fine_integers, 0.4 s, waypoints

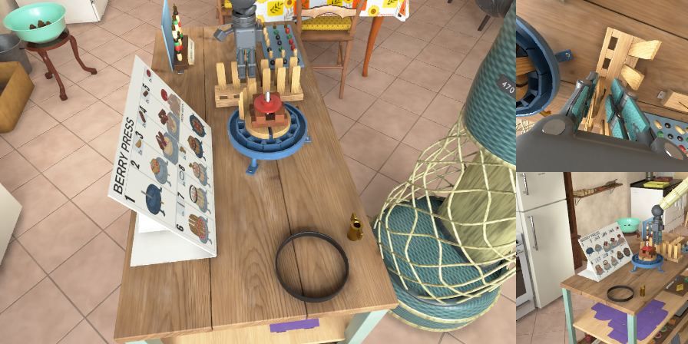R 662 -452 121, 0 0 -100, -21 -98 0, 25. Base. Camera 909 414 726, -19 -61 -77, -95 32 -1
66202,-45245,12130,-31228,3307,6,2501,0,0,0

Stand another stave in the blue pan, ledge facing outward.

66193,-45196,11747,-31231,3301,-36,2502,-6,0,-4
